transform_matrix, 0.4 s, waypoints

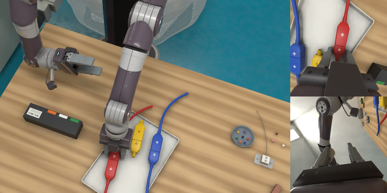R 467 5 201, 15 95 26, -12 28 -95, 56. L 678 115 30, 24 0 -97, -4 -100 -1, 45. Camera 1017 211 1163, -44 -3 -90, -17 98 5
right matrix: 0.981 -0.119 0.153 0.467 -0.114 0.284 0.952 0.005 -0.156 -0.952 0.265 0.201; gripper: 0.056
left matrix: 0.971 -0.035 0.236 0.678 -0.036 -0.999 0.000 0.115 0.236 -0.009 -0.972 0.030; gripper: 0.045

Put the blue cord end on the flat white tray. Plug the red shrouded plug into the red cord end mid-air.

right matrix: 0.981 -0.118 0.153 0.467 -0.114 0.283 0.952 0.005 -0.156 -0.952 0.264 0.201
left matrix: 0.971 -0.035 0.235 0.663 -0.037 -0.999 0.001 0.117 0.235 -0.009 -0.972 0.084
